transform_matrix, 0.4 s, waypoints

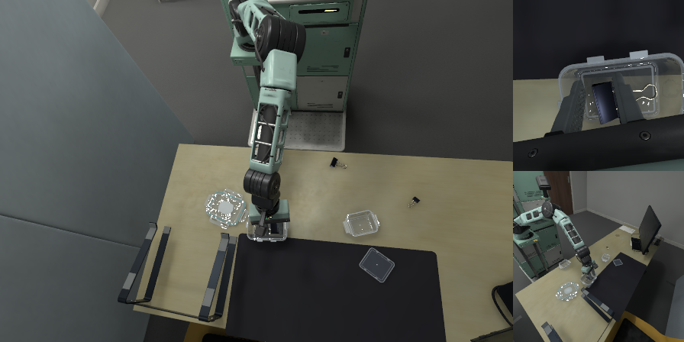R 916 26 52, 37 8 -93, 20 -98 0, 32. Camera 1060 143 908, -36 -21 -91, -14 97 -17
matrix: 0.909 0.198 0.366 0.916 0.183 -0.980 0.075 0.026 0.374 -0.002 -0.928 0.052; gripper: 0.032

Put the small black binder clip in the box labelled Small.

matrix: 0.886 0.283 0.367 0.899 0.260 -0.959 0.112 0.074 0.384 -0.004 -0.923 0.102; gripper: 0.024
